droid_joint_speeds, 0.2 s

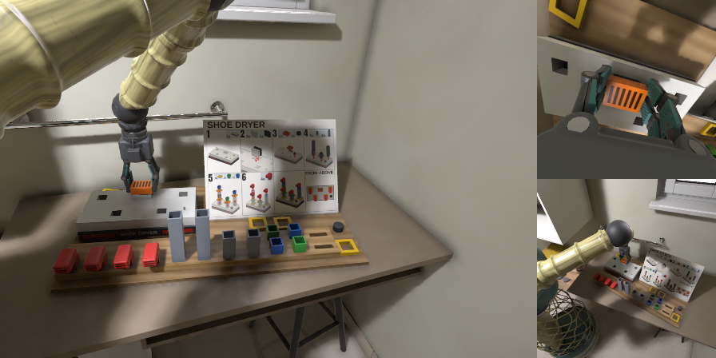R joints 110 12 43 95 -68 -48 38, 742 22 112, 1 0 -100, 48 -88 0, 58. Torso joints 713. Camera 72 -561 633, 83 24 -51, 32 -95 6

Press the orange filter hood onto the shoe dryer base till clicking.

[-0.03, -0.01, -0.02, -0.02, -0.01, 0.03, 0.00, 0.55, 0.000]
